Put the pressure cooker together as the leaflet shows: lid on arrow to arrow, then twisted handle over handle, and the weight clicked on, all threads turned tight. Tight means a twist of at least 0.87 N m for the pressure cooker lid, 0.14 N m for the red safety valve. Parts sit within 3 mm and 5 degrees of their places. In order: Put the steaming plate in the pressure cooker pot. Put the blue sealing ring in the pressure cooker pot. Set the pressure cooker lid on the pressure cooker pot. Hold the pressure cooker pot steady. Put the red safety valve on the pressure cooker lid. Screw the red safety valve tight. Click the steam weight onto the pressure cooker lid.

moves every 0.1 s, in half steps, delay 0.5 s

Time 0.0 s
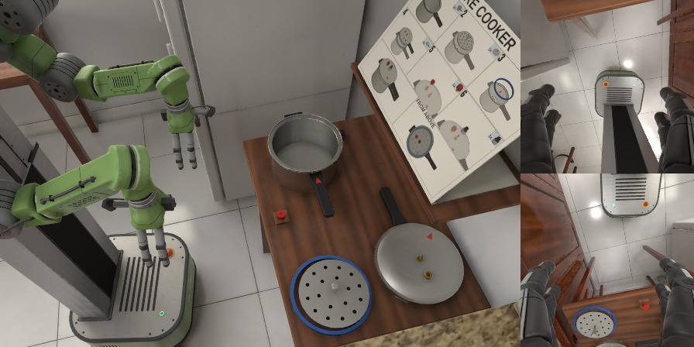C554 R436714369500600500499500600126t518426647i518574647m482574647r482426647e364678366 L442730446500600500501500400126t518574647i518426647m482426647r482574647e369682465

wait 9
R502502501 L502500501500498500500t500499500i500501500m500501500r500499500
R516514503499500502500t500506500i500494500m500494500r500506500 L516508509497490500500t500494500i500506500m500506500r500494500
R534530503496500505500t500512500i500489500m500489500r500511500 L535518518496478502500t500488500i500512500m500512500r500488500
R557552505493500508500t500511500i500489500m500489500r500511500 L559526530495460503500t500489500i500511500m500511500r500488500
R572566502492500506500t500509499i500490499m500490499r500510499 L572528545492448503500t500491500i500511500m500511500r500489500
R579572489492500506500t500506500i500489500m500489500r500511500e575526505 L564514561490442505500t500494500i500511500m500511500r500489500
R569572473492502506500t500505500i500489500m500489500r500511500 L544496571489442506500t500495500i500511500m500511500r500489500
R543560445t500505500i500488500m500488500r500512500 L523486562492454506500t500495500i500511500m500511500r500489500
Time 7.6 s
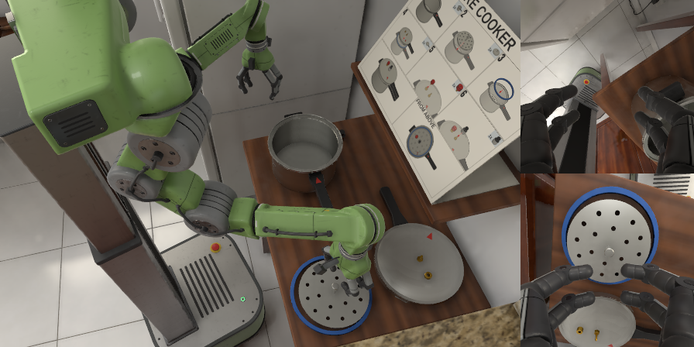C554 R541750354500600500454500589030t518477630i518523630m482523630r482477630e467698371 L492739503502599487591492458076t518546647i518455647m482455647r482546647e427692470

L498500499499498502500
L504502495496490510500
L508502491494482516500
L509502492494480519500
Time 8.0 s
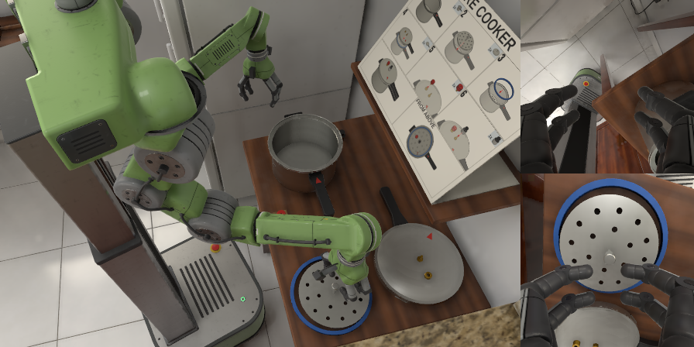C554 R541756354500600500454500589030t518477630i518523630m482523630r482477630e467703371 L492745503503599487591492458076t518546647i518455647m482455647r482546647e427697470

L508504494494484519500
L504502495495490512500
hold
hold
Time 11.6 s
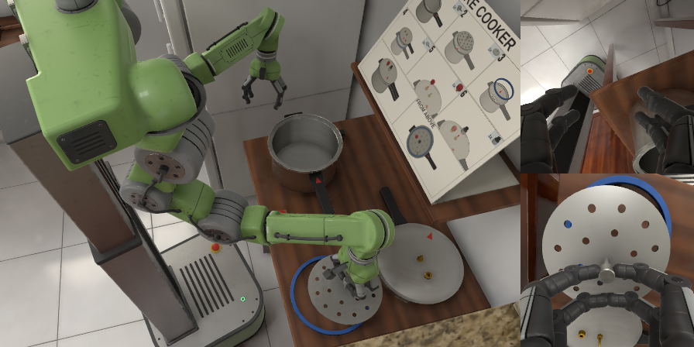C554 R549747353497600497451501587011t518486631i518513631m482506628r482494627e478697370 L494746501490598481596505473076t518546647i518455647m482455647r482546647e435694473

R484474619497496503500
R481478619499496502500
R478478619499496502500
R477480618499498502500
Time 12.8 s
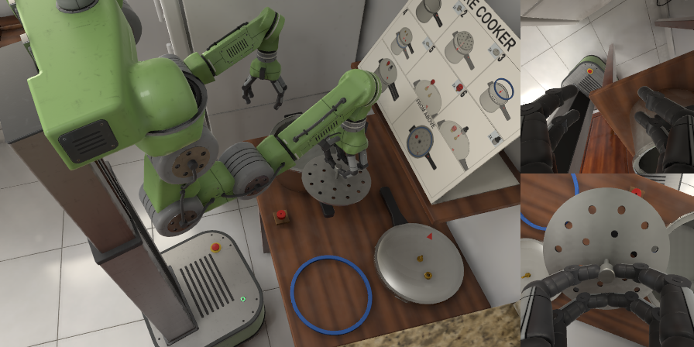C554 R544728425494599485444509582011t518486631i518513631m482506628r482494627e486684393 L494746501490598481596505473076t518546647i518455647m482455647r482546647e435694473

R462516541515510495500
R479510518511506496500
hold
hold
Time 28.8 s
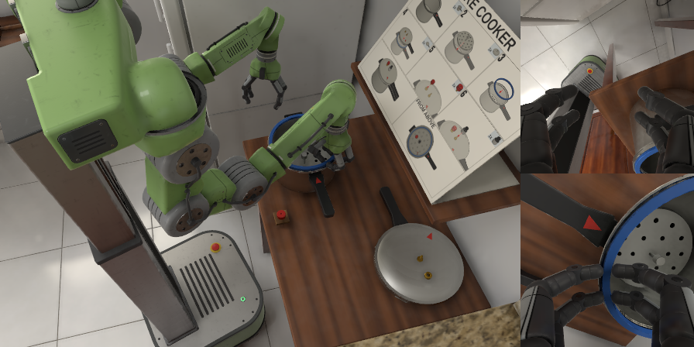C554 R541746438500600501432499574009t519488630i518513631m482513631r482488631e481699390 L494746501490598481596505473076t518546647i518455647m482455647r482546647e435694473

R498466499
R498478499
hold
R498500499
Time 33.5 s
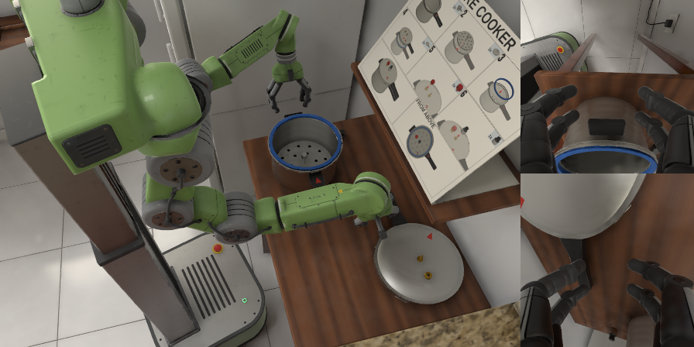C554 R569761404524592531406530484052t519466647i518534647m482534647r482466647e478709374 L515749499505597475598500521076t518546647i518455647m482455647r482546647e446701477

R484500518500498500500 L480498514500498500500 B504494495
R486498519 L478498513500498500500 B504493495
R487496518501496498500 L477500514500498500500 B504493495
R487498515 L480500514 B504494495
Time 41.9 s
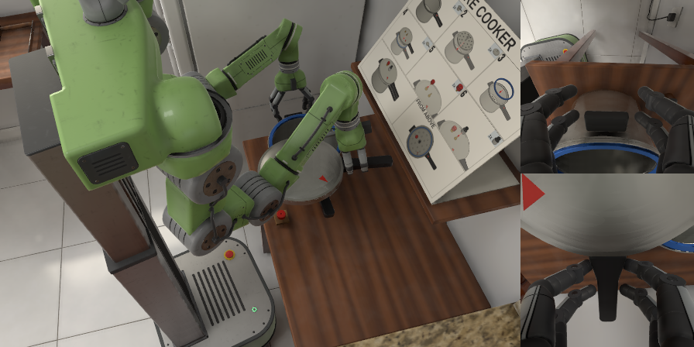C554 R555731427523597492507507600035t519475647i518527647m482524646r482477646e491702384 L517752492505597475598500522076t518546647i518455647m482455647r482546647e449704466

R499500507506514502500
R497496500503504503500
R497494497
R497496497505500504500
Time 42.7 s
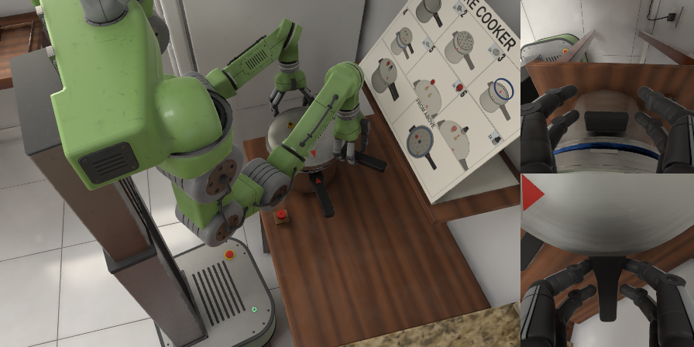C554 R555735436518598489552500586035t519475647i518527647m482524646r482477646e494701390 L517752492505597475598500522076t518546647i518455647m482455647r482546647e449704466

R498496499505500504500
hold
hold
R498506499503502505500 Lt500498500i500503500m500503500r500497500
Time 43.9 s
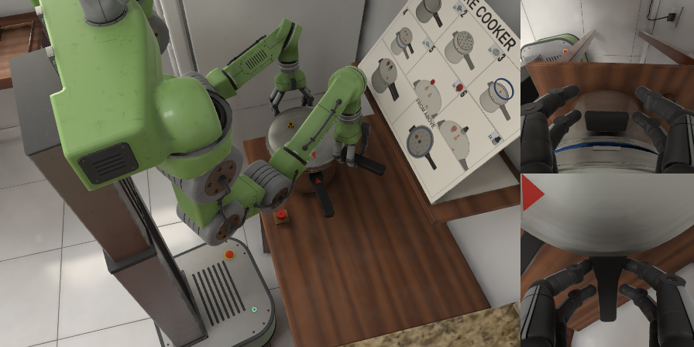C554 R555740436515599492553499585035t519475647i518527647m482524646r482477646e495704389 L517751492505597475598500522067t518541647i518458647m482458647r482542646e449704466

R497498500497500495500
hold
hold
R497498497500502500500 Lt500497500i500503500m500503500r500497500
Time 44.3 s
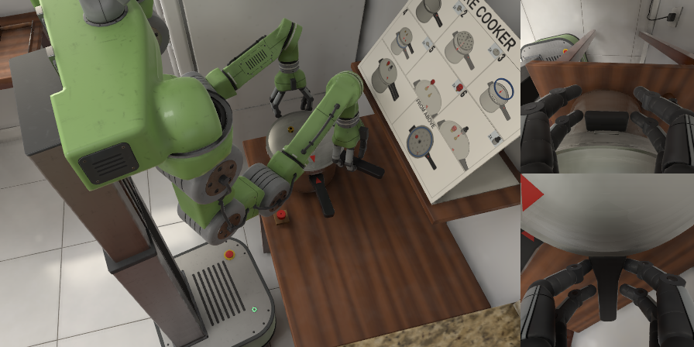C554 R555743436518598490553499585035t519475647i518527647m482524646r482477646e493706389 L516751492505597475598500521065t518541647i518460647m482460647r482541646e449704466

R494498495500504500500 Lt500492500i500508500m500508500r500492500
R492498491500508500500 Lt500497500i500505500m500505500r500495500
R488498487500512500500 Lt500488498i500518497m500518497r500482497
R482498481500518500500 Lt500479495i500531491m500532491r500468491
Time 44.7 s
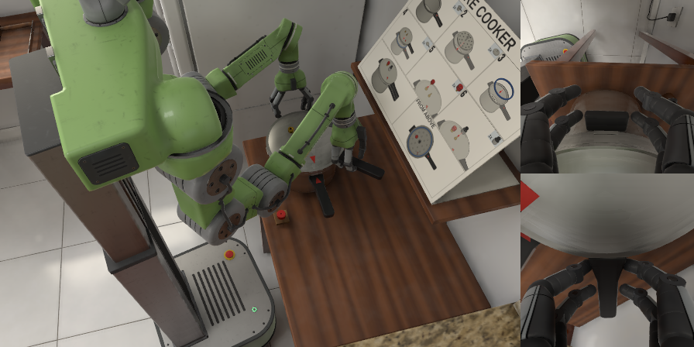C554 R555743436521597488553499585035t519475646i518526647m482524646r482477646e493706389 L516751492505597475598500521066t518541647i518459647m482459647r482541646e449704466

R477498475500526500500 Lt500472491i500538485m500542484r500458484
R471500472500532500500 Lt500483494i500524490m500539486r500462486
R467500471500536500500 Lt500514505i500479507m500506500r500495500
R464500471499538502500e480488483 Lm500507500r500494500e502502501
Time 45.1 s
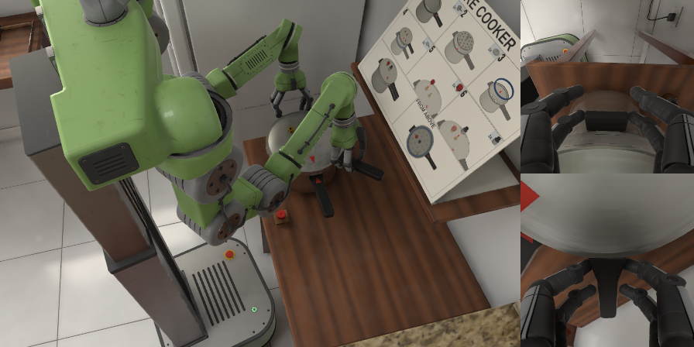C554 R554743435520597487556499583035t519475647i518526647m482524646r482477646e492706388 L517751492505597475598500521055t518536647i518465647m482463647r482537647e449704466

R461502474499540502500 Lm500508500r500492500
R460502476497540500500 Lm500510499
R460502479499540502500 Li500496501m500511499r500489499
R462500483500542500500 Lm500512499r500488499
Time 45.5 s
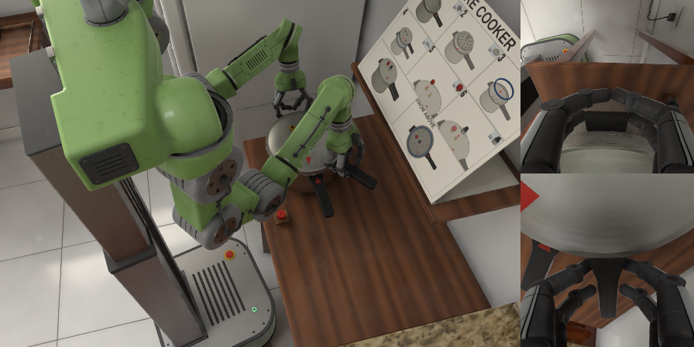C554 R550743430517597484571499570035t519475647i518526647m482524646r482477646e489706385 L517752492505597475598500521000t518511640i518498636m482465646r482535646e449704466

R462500486500540500500r500537483 Lm500513499r500487499
R465500488499538502500 Lm500514498r500485498
R468500491499538502500 Lm500515498
R471500493500536500500 Lm500516497r500483497
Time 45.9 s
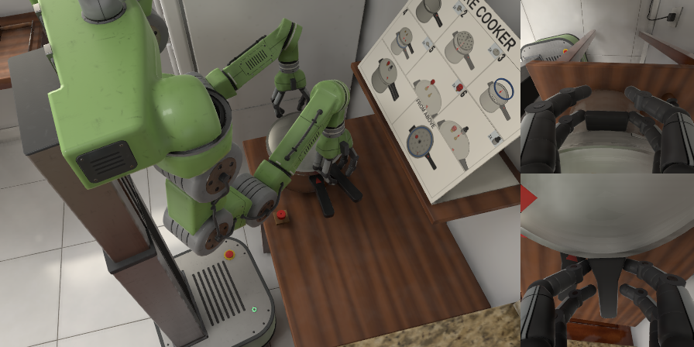C554 R542743424512597479588500547035t518475647i518526646m482524646r482477646e485704381 L516751492505597475598500521042t518529647i518471646m482464647r482536647e449704466

R474500493500532500500 Lm500517497r500482497
R480500496500528500500i500461480 Lm500517496r500481496
R484500497498526499500 Lm500517496r500479496
R486500498498522499500 Lm500517496r500477495
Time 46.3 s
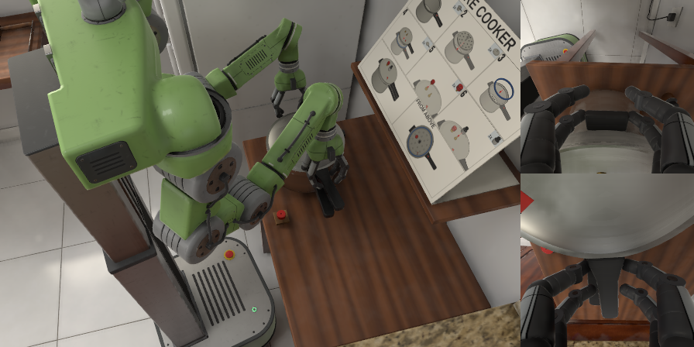C554 R533743421504597476598500520035t518473647i518525646m482524646r482477646e482699378 L516751492505597475598500522044t518530647i518470647m482465648r482536648e449704466

R489500498500518500500 Lm500517496r500475495
Rr500535483 Lm500517496r500474494
Lm500518496r500472494
Lr500471493
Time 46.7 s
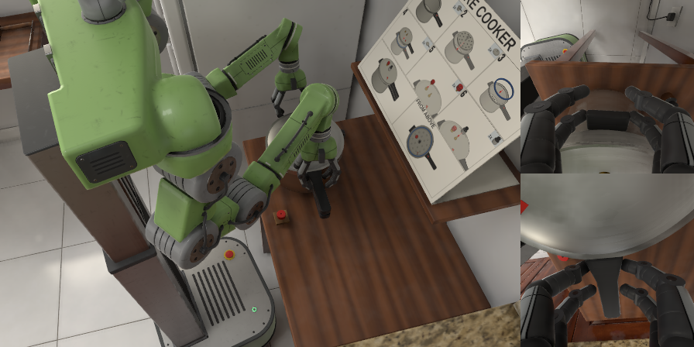C554 R529743420501597475600501506035t517472647i518524646m482525646r482478646e481697377 L517751492505597475598500521044t518530647i518470647m482467647r482538648e449704466

Lm500519495r500470492
R497502497498510496500t501525491i500471487m500468487r500527489 Lr500468491
R497502497498500496500t501509498i500489497m500488497r500510497 Lm500520495r500467491
R498500499500490500500t500499500i500500501m500500501r500499500 Lr500466490
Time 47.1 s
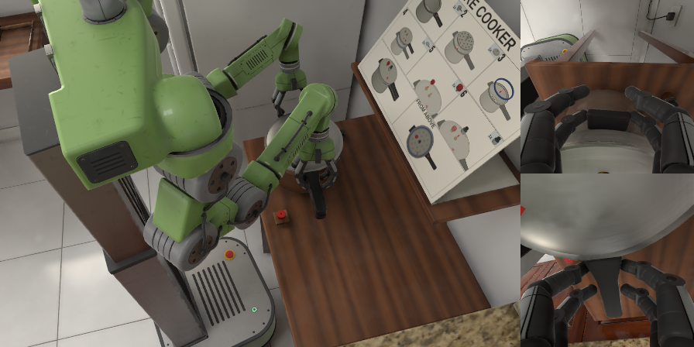C554 R528743420499597475600501501035t517472647i518523645m482525646r482478646e480696377 L517751492506597475598500521044t518530647i518470647m482467647r482538648e449704466

R498500499502486501500i500501500m500501500r500499500 Lm500521495r500465489
R497500497502486501500t500498500m500502500r500499500 Lr500465489
R497496497t500497500i500500499m500502500r500499500 Lm500523494r500464488
R498492499500498500500t500494500i500504500m500505500r500494500 Lm500524494r500464488
R497478497502496501500t501497500i500505500m500505500r500490500 Lm500526494r500464488
R495464496503488500500i500505500r500493500 Lr500463488
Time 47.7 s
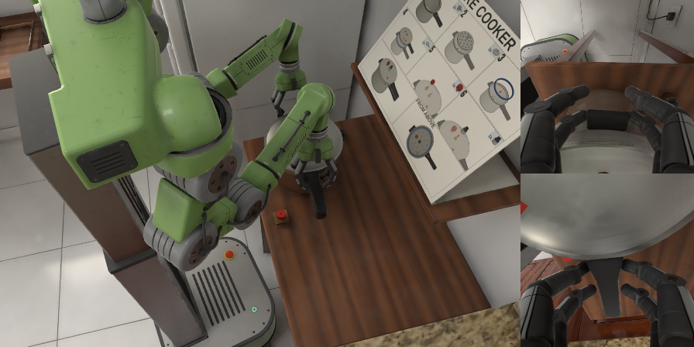C554 R528743420501597474600501508039t517471647i518526646m482526647r482476647e480696376 L517751492505597475598500521044t518530647i518470647m482466647r482536647e449704466

R495466490508466499500 Lm500528493r500463487
R491478486514444502500t501500500i500501501 Lm500529493r500462487
R488484484516428500500e466510457 Lm500531492r500462486
R486488483514420499500e461510453 Lr500461486
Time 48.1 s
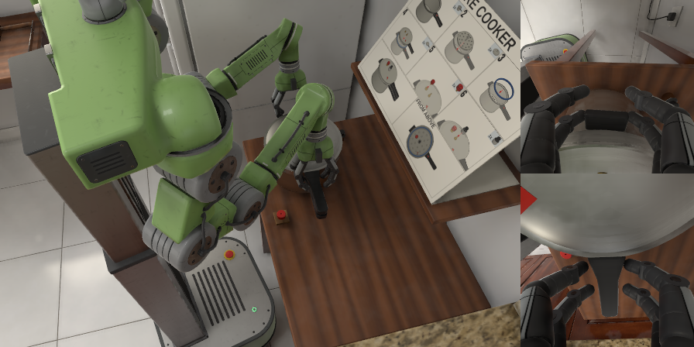C554 R528742420502597475599501514047t517467647i518530646m482530647r482472647e479695376 L517751492505597475598500521044t518530647i518470647m482464647r482534647e449704466

R486492483512418495500e460510452 Lm500532491
R485494484511418494500 Lm500533491r500460485
R482496484508418491500 Lm500534490
R479498484505416488500e462522459 Lm500535490e500498500
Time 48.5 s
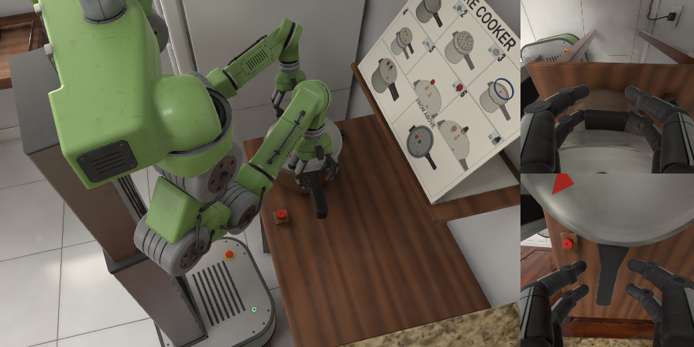C554 R527736418508598485590500543051t518467647i518534647m482533647r482467647e474695369 L517751492505597475598500521044t518530647i518470647m482464647r482534647e449704466

R476500485501416487500 Lm500536489
R472502483496418486500 Lm500537489
R468506485492418488500 Lm500538488
R464510487489416488500 Lm500539488
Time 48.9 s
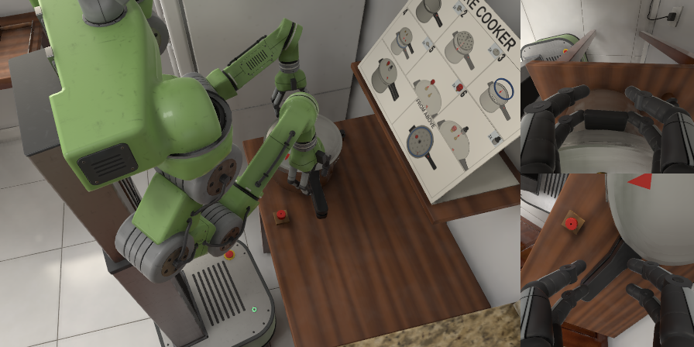C554 R524734415516599502548491587051t518467647i518533647m482533647r482467647e465697358 L517751492505597475598500521044t518530647i518470647m482464647r482534647e450704467

R458514490485416492500 Lm500540487
R454518492483418495500
R451524495479418500500 Lm500541486
R450532499475418505500 Lm500542486
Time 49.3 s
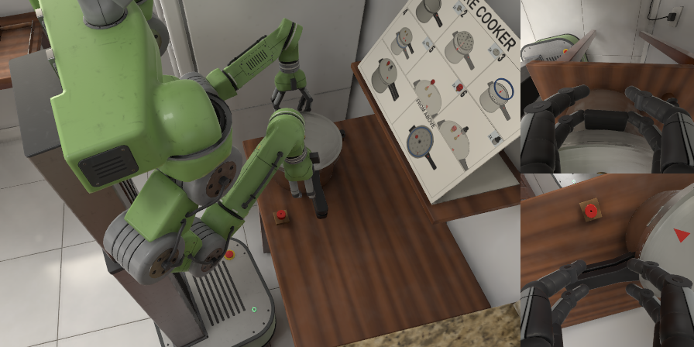C554 R519735413521597513486489599051t518467647i518533647m482533647r482467647e457699349 L516751492505597475598500521044t518530647i518470647m482464647r482534647e450704467

R455542503475418510500 Lm500542485
R464550508477418511500
R483566514481420513500
R503576518488424511500
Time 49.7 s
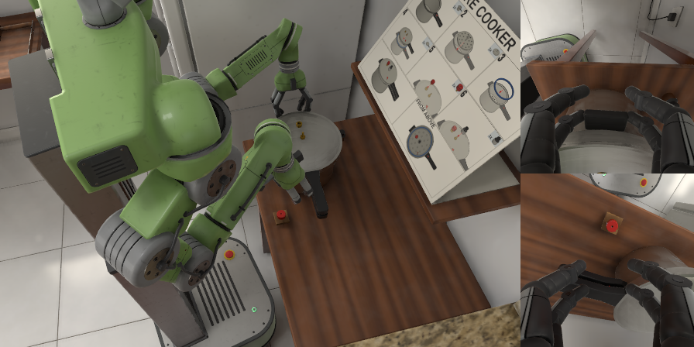C554 R510738411517597514431501572051t518467647i518533647m482533647r482467647e454698343 L516751492505597475598500521044t518530647i518470647m482464647r482534647e450704467

R514566515496444507500
R515550508500466503500
R509526502
R502508501501496498500
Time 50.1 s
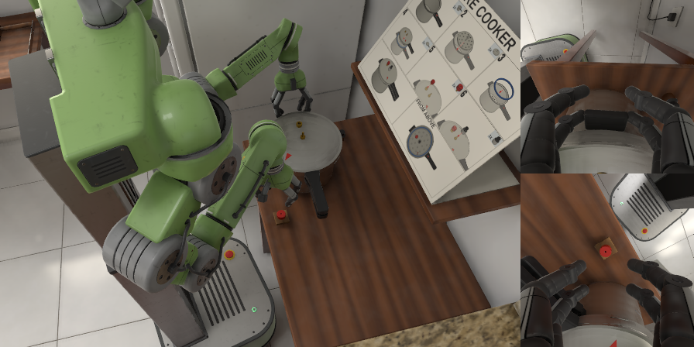C554 R501748411505600503402505518051t518467647i518533647m482533647r482467647e459697346 L516751492505597475598500521044t518530647i518470647m482464647r482534647e450704467

R498500499
hold
R498502499t500503500i500496500m500497500r500503500e498490499 Le498490499
R498518499t500506500i500494500m500495500r500506500e500504500 Le498488499
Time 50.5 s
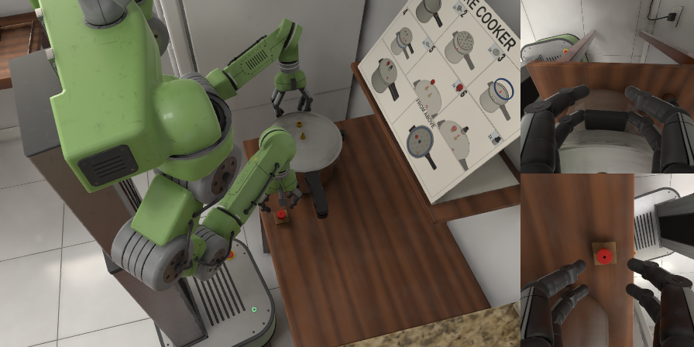C554 R504761414499600499402499482051t518467647i518533647m482533647r482467647e461701351 L516751492505597475598500521044t518530647i518470647m482464647r482534647e450704467

R498536499
R500540497t500502500i500498500m500499500r500502500
R498530499t500507498i500489497m500490498r500510497
R498518499t500502500i500498500m500498500r500502500
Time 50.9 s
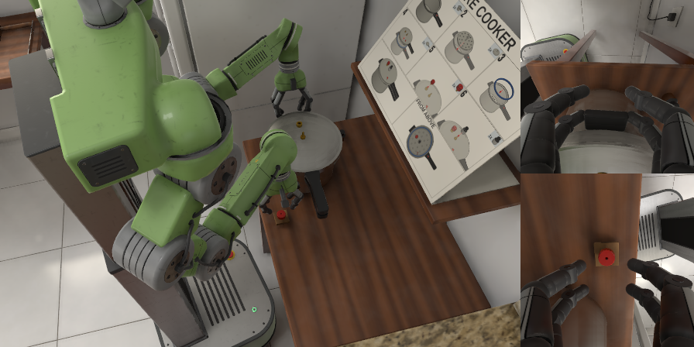C554 R504762414500600500402500481051t518467647i518533647m482533647r482467647e461700350 L516751492505597475598500521044t518530647i518470647m482464647r482534647e449703466

R498506499t500505499i500493499m500494499r500507499
Rt500498501i500503501m500502501r500498501
hold
Rt500502501i500498501m500499501r500502501
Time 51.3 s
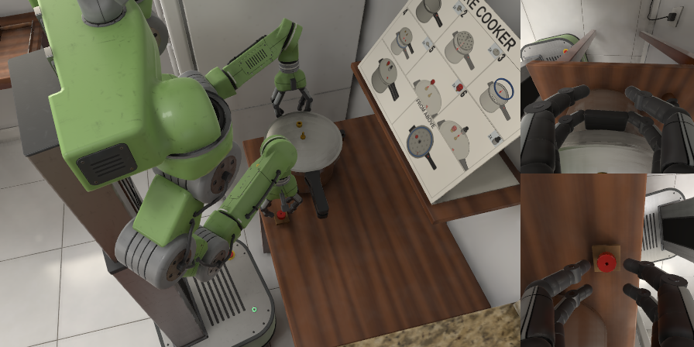C554 R504769414500600500402500481040t518472647i518528647m482529647r482472647e461703351 L516751492505597475598500521044t518530647i518470647m482464647r482534647e449703466

Rt500509500i500491500m500492500r500508500
Rt500508500i500494500m500494500r500506500
Rt500508497i500488496m500488496r500512496
R498498499500498500500t500516493i500476489m500477490r500523490
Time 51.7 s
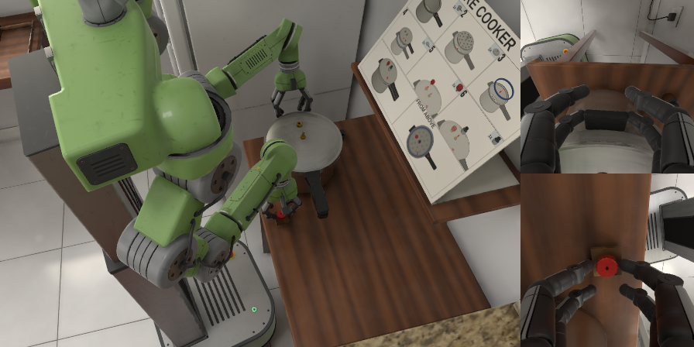C554 R504770414500600500402500481033t518475647i518524646m482525646r482476646e461703350 L516751492505597475598500521044t518530647i518470647m482465647r482534647e449703466

Rt500525487i500464480m500467482r500533482
R497500497500500500500t500526487i500464479m500473484r500527484
R497500497500502500500t500527487i500463480m500477487r500523487
R498494499t500526487r500522487
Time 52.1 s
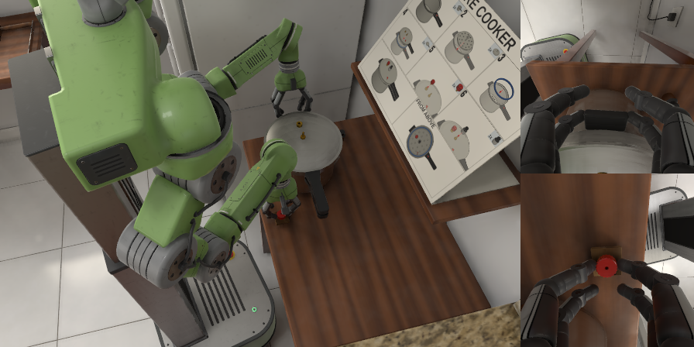C554 R504770414500600500402500481022t518481647i518519647m482519647r482482647e461703350 L516751492505597475598500521044t518530647i518470647m482464647r482534647e449703466

R498476499t500520491i500471486m500484492r500515492
R497452497500496500500t500513495i500479491m500493497r500507497
R494422492501480498500t500511496i500482493m500495498r500504498
R489400488503462497500t500513495i500480492m500493497r500507497
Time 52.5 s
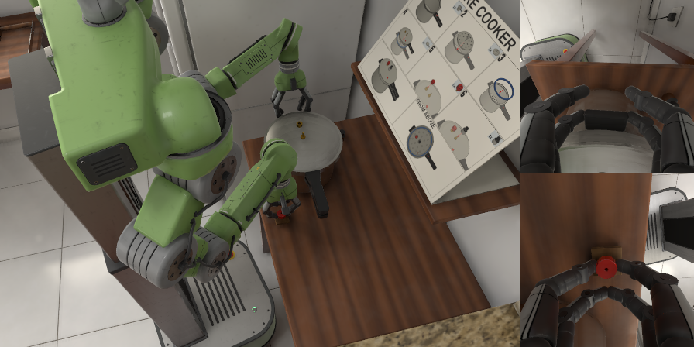C554 R504770414500600500402500481018t518483646i518517646m482505641r482495641e461703350 L516751492505597475598500521044t518530647i518470647m482464647r482534647e449703466

R488392508503444497500t500517493i500477490m500489495r500511495
R492394536503430497500t500520492i500473488m500486493r500514493
R502406558500420497500t500522490i500470485m500483491r500517490
R510422570500416497500t500524488i500466482m500480488r500520488
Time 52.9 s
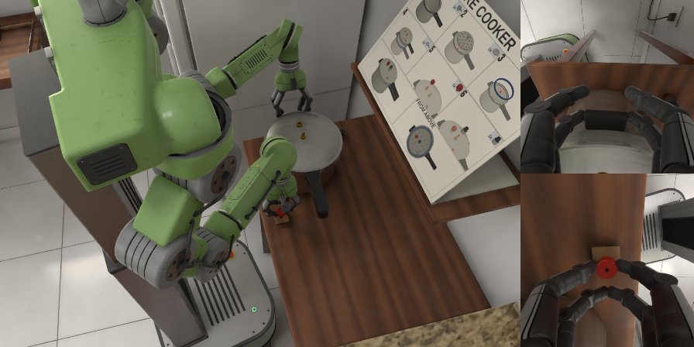C554 R504763414500600500402500478018t518483646i518517646m482506642r482495642e460700349 L516751492505597475598500521044t518530647i518470647m482464647r482534647e449703466

R517442578498416499500t500526487i500463479m500477486r500523486
R521456579498416499500
R525468581498414499500r500523486
R528478580498414499500
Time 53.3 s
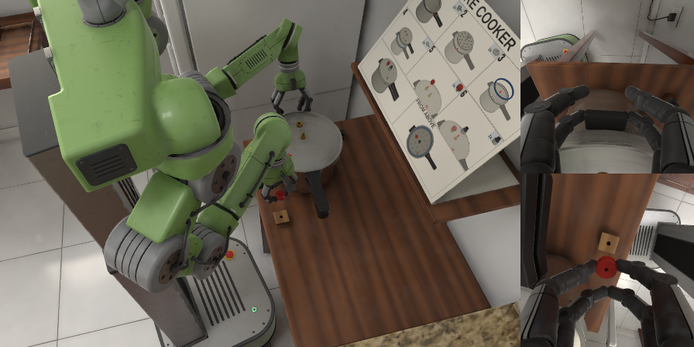C554 R502741418502600503421504438018t518483646i518517646m482506642r482495642e463691352 L516751492505597475598500521044t518530647i518470647m482465647r482534647e449703466

R531486580498414499500
R534490580500414497500
R533496577500416497500
R533500574500420500500
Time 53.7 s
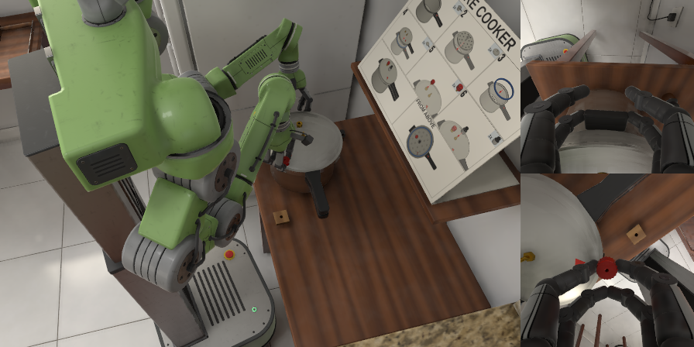C554 R506729435501600503473503404017t518484646i518517646m482505642r482495642e473689370 L516751492505597475598500521044t518530647i518470647m482465647r482534647e449703466

R527506561500434500500
R520510541503454500500
R508510518503476500500
hold
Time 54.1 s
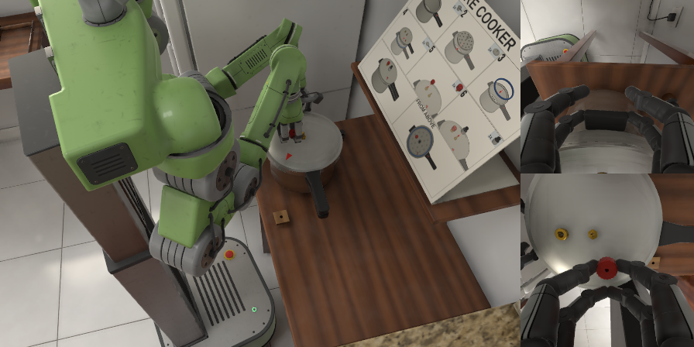C554 R514727455500600500543500410017t518484646i518517646m482505642r482495642e481683387 L516751492505597475598500521044t518530647i518470647m482465647r482534647e449703466

Rt500523489i500466482m500480489r500520489
R500500497t500517493i500475489m500489495r500512495
Rt500511496i500482493m500496498r500505498
R498500499
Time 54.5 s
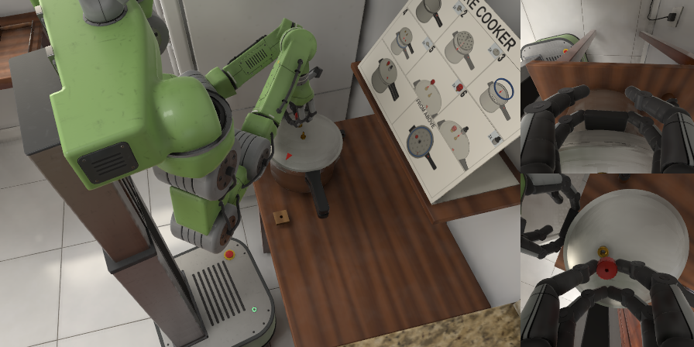C554 R518728465499600499572500430017t518484646i518517646m482505642r482495642e486680397 L516751492505597475598500521044t518530647i518470647m482465647r482534647e449703466

R497510500
R494518500i500482493
R496518499
R498514499
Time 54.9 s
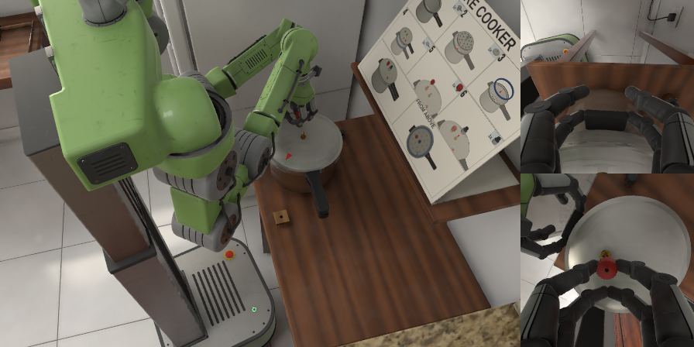C554 R518728465500600500572500431018t518483646i518517646m482506642r482495642e485680396 L516751492505597475598500522044t518530647i518470647m482465647r482534647e449703466

R500512497
R500508497
R498506499
R497502497t500514495i500480492m500492497r500507497
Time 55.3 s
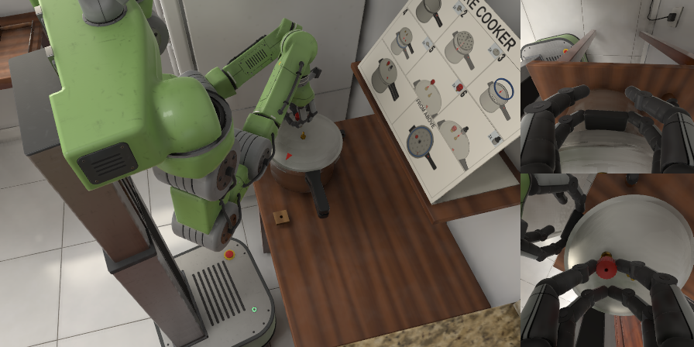C554 R518731465500600500572500431018t518482647i518517646m482507642r482495643e485682396 L516751492505597475598500522044t518530647i518470647m482465647r482534647e449703466

Rt500516493i500476489m500489494r500511494
Rt500519491i500472487m500485492r500514492
R497502497500504500500t500523489i500468483m500481489r500519489
R494502500500530500500t500525488i500464480m500478487r500522487
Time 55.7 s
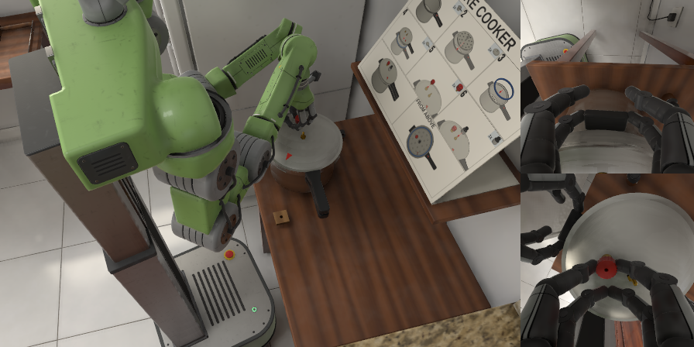C554 R518733465500600500572500431018t518483646i518517646m482507642r482495643e485683396 L516751492505597475598500521044t518530647i518470647m482465647r482534647e449703466

R492502503500560500500t500525487i500463479m500477486r500523485
R493502508500588500500
R494502510500608500500
R495502512500618500500
R499502513500620500500
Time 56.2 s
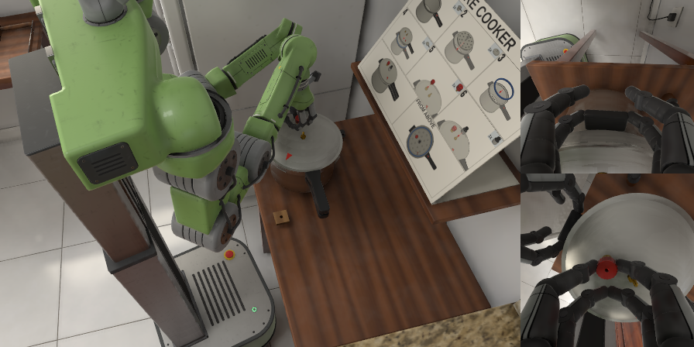C554 R518734465500600500569500428017t519484646i518517646m482506642r482495642e485684396 L516751492505597475598500521044t518530647i518470647m482465647r482534647e449703466

R504502511502618501500
R505502510502618501500
R509502508500620500500
R510502506500620500500
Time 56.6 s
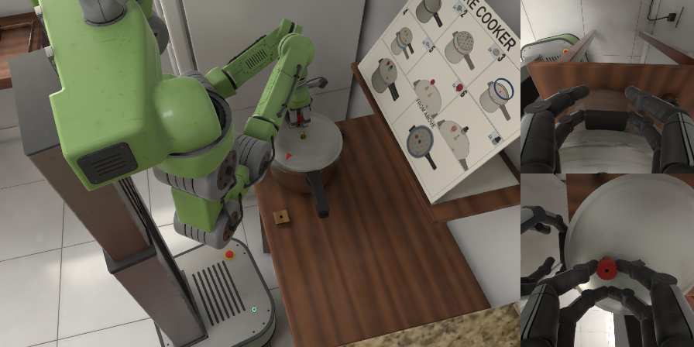C554 R517734468500600500508500400017t519484646i518516646m482505642r482495642e486688399 L516751492505597475598500522044t518530647i518470647m482465647r482534647e449703466

R511502502500618500500
R514502499502618501500
R514502496502620501500e509508505
R512502492500620500500e506500500
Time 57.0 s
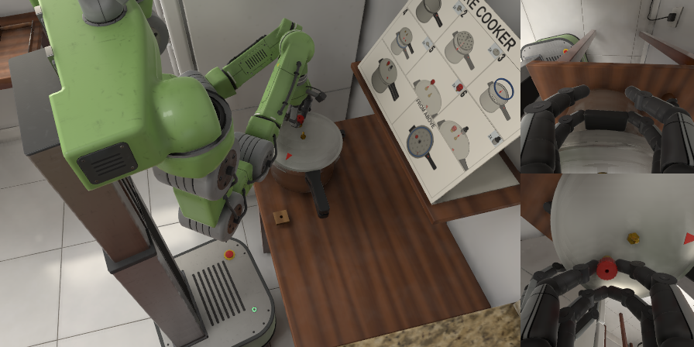C554 R518734471500600500429500430017t519484646i518516646m482505642r482495642e487691403 L516751492505597475598500522044t518530647i518470647m482465647r482534647e449703466

R512502489500620500500e504502495
R509502487500618500500e504504493
R506502484500618500500e501504490
R505502483500618500500e499504489
